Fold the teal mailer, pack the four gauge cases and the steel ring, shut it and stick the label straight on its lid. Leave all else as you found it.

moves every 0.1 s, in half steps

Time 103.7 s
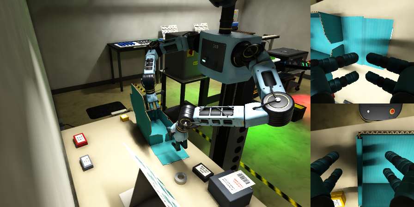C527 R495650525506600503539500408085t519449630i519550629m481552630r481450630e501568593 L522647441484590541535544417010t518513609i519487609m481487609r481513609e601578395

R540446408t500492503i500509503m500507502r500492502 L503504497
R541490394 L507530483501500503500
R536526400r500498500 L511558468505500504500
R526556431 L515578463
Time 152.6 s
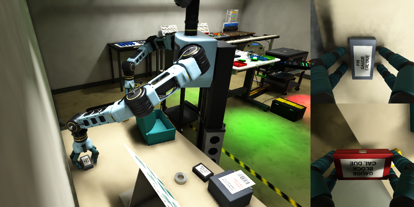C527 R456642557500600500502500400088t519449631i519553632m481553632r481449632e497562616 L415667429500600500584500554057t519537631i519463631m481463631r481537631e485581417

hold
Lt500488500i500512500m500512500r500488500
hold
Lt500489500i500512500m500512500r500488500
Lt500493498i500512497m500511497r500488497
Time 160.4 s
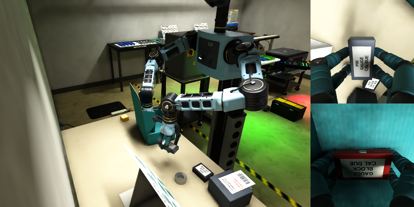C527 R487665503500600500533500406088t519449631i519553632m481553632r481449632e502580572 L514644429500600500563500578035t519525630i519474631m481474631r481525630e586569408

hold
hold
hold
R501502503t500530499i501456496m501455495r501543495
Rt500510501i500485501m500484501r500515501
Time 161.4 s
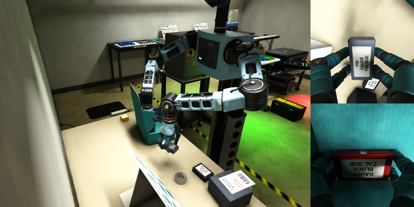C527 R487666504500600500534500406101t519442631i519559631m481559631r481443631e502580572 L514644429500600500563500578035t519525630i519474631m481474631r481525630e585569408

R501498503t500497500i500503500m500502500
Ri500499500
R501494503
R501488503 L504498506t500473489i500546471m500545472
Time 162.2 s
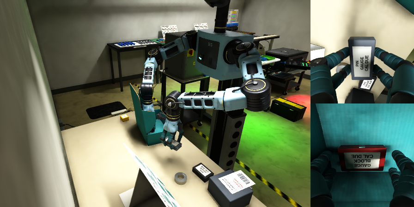C527 R487657503500600500533500406105t519439631i519560631m481561631r481439631e500577574 L520644437500600500568500573035t519525630i519474631m481474630r481525630e588569407

R545398505 L583496625500530500500
R568412522e483460536 L577498636500536500500
R583436553 L546498644501542498500
R579458581 L508498649501548498500e417536536
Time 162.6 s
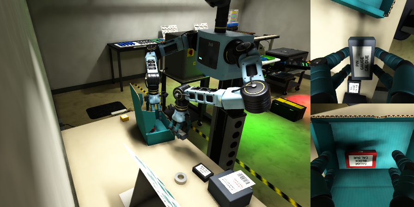C527 R497644507499600499534500406105t519439631i519561631m481561631r481439631e497571580 L530644457500600500581501559035t519525630i519474631m481474630r481525630e588572408

R550476609 L468498650501548498500e387542555
R514488628 L438498644500542500500e373538571
R482496638 L412496628500534500500e372532584
R466498643503498499500 L394496607500526500500e381520589
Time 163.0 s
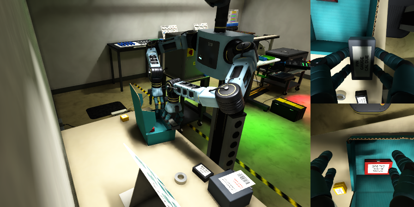C527 R500642526499600499534499406105t519439631i519561631m481561631r481439631e498568597 L520644479501600499592500539035t519525630i519474631m481474630r481525630e570578418

R452498640503492499500 L378500562502518501500e401508579
R446498634503488499500 L374508521
R446500615503484499500 L398534493
R454500592502486501500 L433560485501502503500
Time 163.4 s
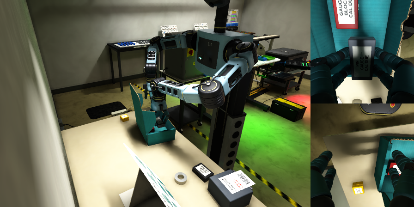C527 R491642546500600499540499408105t519439631i519561631m481561631r481439631e504564616 L502646484502600500594499533035t519525630i519474631m481474630r481525630e556579429

R470500559502488501500 L467584486
R485498531 L489592490
L498586493
L502572494
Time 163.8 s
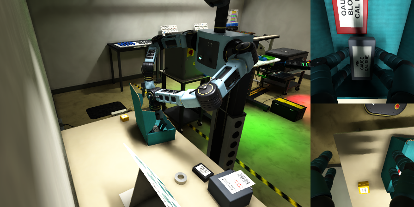C527 R488642551500600500543500410105t519439631i519561631m481561631r481439631e507562621 L499660483501600500594499533035t519525630i519474631m481474630r481525630e555584434

L504554495
L504536495
hold
hold
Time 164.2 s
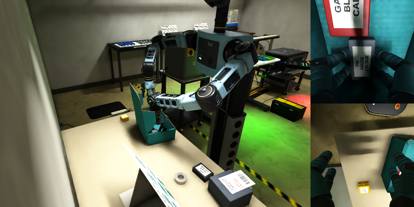C527 R488642551500600500543500410105t519439631i519561631m481561631r481439631e507562621 L500666482501600500594499533035t519525630i519474631m481474630r481525630e556587436

hold
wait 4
L501498498
hold
hold
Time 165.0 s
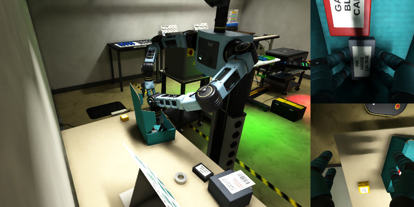C527 R488642551500600500543500410105t519439631i519561631m481561631r481439631e507562621 L499666482500600500594500533035t519525630i519474631m481474630r481525630e556587436

hold
R483504489t500506500i500495500m500494500r500506500 Lt500479493i500537481m500536482r500465483
R458510476500496500500t500512500i500489500m500488500r500512500 Lt500493498i500514496m500514496r500487496
R426520459500494500500t500512500i500489500m500489500 L503494499t500501500i500499500m500499500r500501500
R401526445500492500500t500512500i500490500m500489500r500511500e461514418 L503486499t500503500i500497500m500497500r500503500
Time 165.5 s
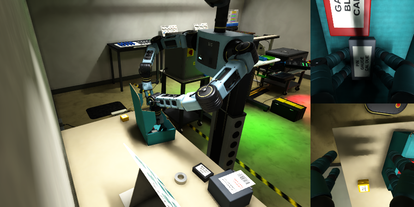C527 R483643549500600500544500410086t519450631i519552632m481552631r481448631e505563617 L499666482500600500594500533037t519527630i519473631m481473630r481527630e556587436

R387530436499490502500t500512500i500490500m500489500r500511500e460516403 L503454499t500504500i500495500m500495500r500504500e495478485
R380530432499490502500t500505500i500490500m500489500r500511500 L504420499t500506500i500494500m500494500r500506500e494464476
R378530431499490504500t500505500i500492500m500496500r500504500 L514392503500502500500
R380530432499490504500i500497500m500496500r500504500 L532384505500508500500t500503501
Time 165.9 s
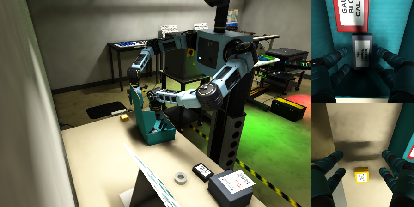C527 R464648539501600501549500413066t519459631i519541632m481541631r481459631e499566601 L500656482500600500594500533049t519532630i519467631m481468631r481532631e556583433

R394526439499492504500t500503500i500497500m500496500r500505500 L571406504500522500500
R414520450499492504500t500513498i500482497m500480497r500520497 L604436495501538498500
R446512468t500505499i500493499m500493499r500506499 L617466457499560497500
Rt500497500i500502500m500504500r500496500 L614482418499578497500
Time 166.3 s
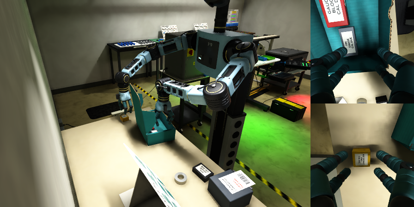C527 R449652531501600500553500415046t519469630i519530630m481529630r481471630e497571584 L512644481499600500599501517051t519534631i519466631m481466631r481534631e562578423

L602492386499588497500e608452413
L593496372499592497500e618444419
Ri500503500m500503500 L587498363499588497500
L582500359499584497500
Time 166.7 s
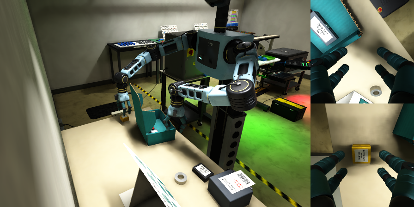C527 R448653530500600500553500415060t519462631i519538631m481538631r481462631e497571582 L526643463499600500595501470051t519534631i519466631m481466631r481534631e580571410

L581500357499578497500
L581502357499574497500
L578502358499572497500
L578506360499568497500
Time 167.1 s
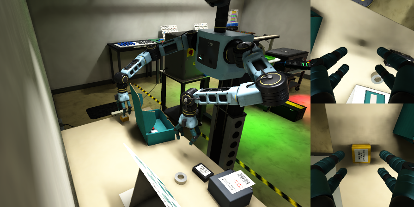C527 R448653530500600500553500415061t519462631i519538631m481539631r481462631e497571582 L538644440499600500575501434051t519534631i519466631m481466631r481534631e601562404

L575520361498558499500
L569536367498544499500
L558546387498528499500
L545548410
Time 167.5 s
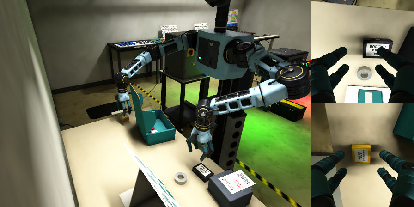C527 R448652530500600500553500415061t519462631i519538631m481539631r481462631e497571582 L549648419500600501555501416051t519534631i519466631m481466631r481534631e615557405

L528534444
L515518471
hold
hold
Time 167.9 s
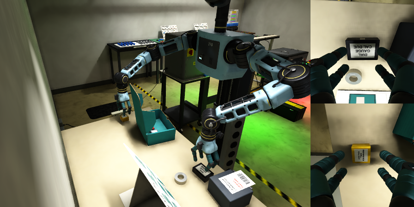C527 R448653529500600500553500415061t519462631i519538631m481539631r481462631e497571582 L552653412500600500553500415051t519534631i519466631m481466631r481534631e617556405

hold
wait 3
R501500503 L500498506
hold
hold
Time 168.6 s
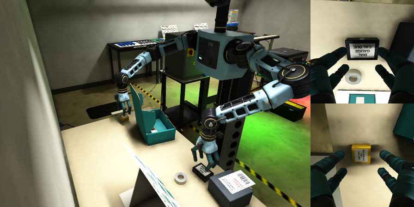C527 R448653530500600500553500415061t519462631i519538631m481539631r481462631e497571582 L552653412500600500553500415051t519534631i519466631m481466631r481534631e616556405

hold
R501498503
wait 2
R501522504 L502506501500498500500t500512500i500488500m500488500r500512500
R499544504 L502516501500496500500t500523500i500478500m500478500r500522500
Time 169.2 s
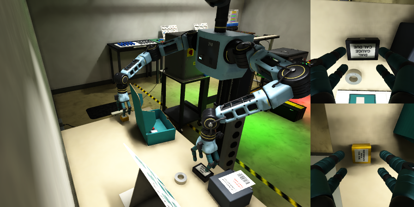C527 R448653530500600500553500415061t519462631i519538631m481539631r481462631e498571582 L552653412500600500553500415056t519536631i519464631m481464631r481536631e616556405

R499558504 L502532501t500520500i500480500m500480500r500520500
R499558502 L501546503500496500500m500487500r500513500
R501554503 L501550503
R501546503 L501548503
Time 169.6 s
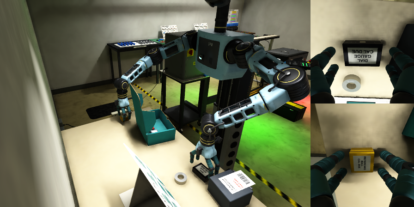C527 R447662530500600500553500415061t519462631i519539631m481539631r481462631e500576576 L552659412500600500555500416094t519556631i519445631m481445631r481555631e614559405

R503532503 L501544503
L501540503
L501528503
hold
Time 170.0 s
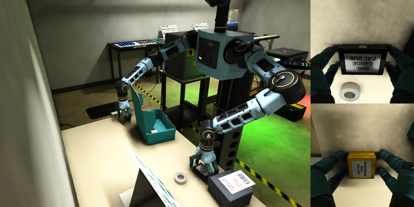C527 R447666530500600500553500415061t519462631i519539631m481539631r481462631e501579574 L552666412500600500555500416095t519556631i519444631m481444631r481556631e611562405

hold
hold
hold
Rt500506500i500494500m500494500r500506500 Lt500495500i500506500m500506500r500494500
Rt500512500i500488500m500488500r500512500 Lt500489500i500512500m500512500r500488500
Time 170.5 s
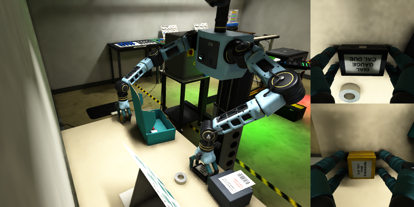C527 R447666530500600500553500415059t519463631i519538631m481538631r481462631e501579574 L552666412500600500555500416093t519555631i519445631m481445631r481555631e610562405

Rt500512500i500488500m500488500r500512500 Lt500489500i500512500m500512500r500488500
Rt500503499i500495499m500494499r500506499 Lt500497500i500506501m500505501r500494501
Rt500514497i500478494m500478494r500522494 Lt500487500i500523499m500522499r500478499
Rt500526491i500461483m500461483r500538483 Lt500472497i500543492m500543492r500458492
Rt500533485i500453473m500453473r500547473 Lt500463493i500554483m500554483r500446483
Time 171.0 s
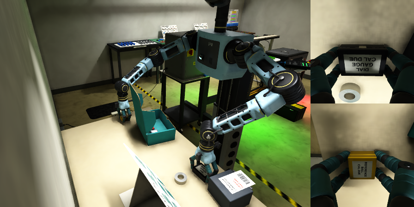C527 R447666530500600500553500415039t519473630i519528631m481528631r481473631e501579574 L552666412500600500555500416074t519545631i519455632m481455632r481545631e610562405

hold
Rt500531486 Lt500465493
R501490503i500453473r500545474 L501490503
R501480503 L501480503
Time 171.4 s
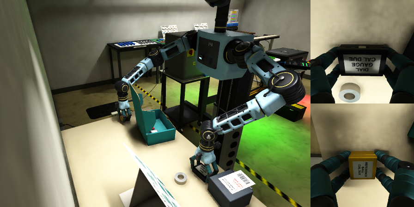C527 R447666530500600500553500415038t519474630i519528631m481527631r481473630e501578574 L552666412500600500555500416073t519544631i519455632m481455632r481544631e610562405

R501462503 L501462503
R503444503 L501444504
R503432503e482462532 L501430503
R503428503e483460530 L501428503
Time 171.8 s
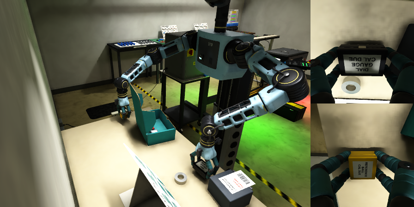C527 R447659530499600500553500415038t519474630i519528631m481527631r481473630e499575579 L552659412500600500555500416073t519544631i519455632m481455632r481544631e614559405

R503446503 L503446503
hold
hold
hold
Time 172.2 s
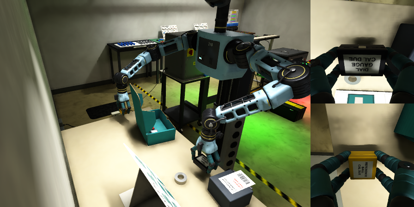C527 R447653530499600500553500415038t519474630i519528631m481527631r481473630e497571582 L552653412500600500555500416073t519544631i519455632m481455632r481544631e616557405

hold
hold
R514488514 L495488526500502500500
R527480525 L489478554500504500500
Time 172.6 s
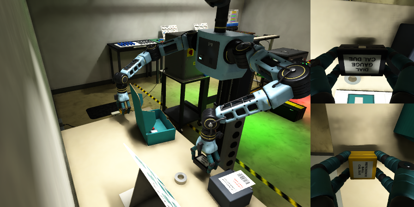C527 R447652530500600500553500415038t519474630i519528631m481527631r481473630e497571582 L552653412500600500555500416073t519544631i519455632m481455632r481544631e616557405

R546468538 L478464592500508500500
R561462549 L470456619500510500500
R575464557499504497500 L463454638500512500500e443518492
R585470558499510497500 L459458645500512500500t500466494i500552483m500552484r500449484
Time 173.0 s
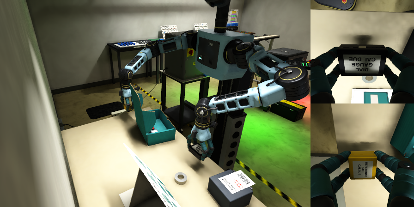C527 R455647536499600500553500415038t519474630i519528631m481527631r481473630e497567596 L548647428500600500551500414073t519544631i519455632m481455632r481544631e612558404

R591478556501514498500e518478587 L449468643500512500500
R594484553501516498500e522482580 L439480642500514500500
R594488551501518498500e524480575 L427490639500514500500
R597490550501518498500 L419496637500514500500
